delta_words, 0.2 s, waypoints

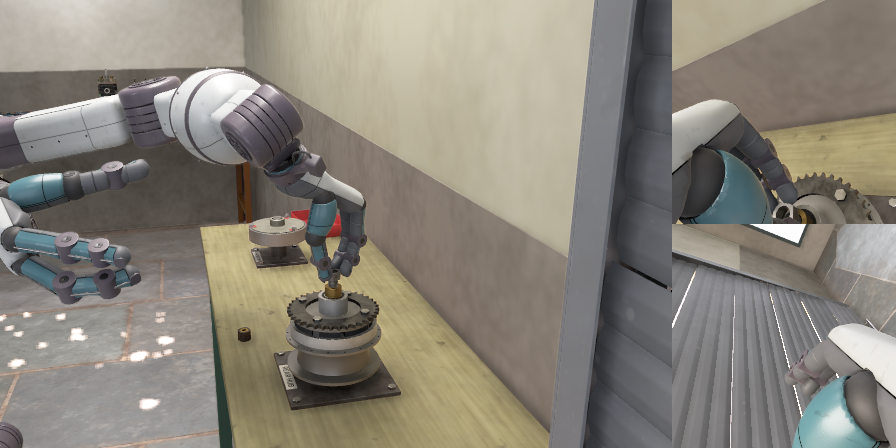R -211 183 630, 99 -11 7, 10 41 -91, 119, tips 21 -14 152, 30 130 154, 6 130 155. L -4 355 933, -1 100 0, -69 -1 -72, 15, tips 21 -39 153, 30 -73 154, 6 -75 155. Base. Camera 541, 0 30 96, 100 1 0

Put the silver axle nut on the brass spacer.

R right 0t500500500i500500500m500500500 L left 1 down 5 tipaway 0 close 14t499493498i500503499m500504499 B500500500
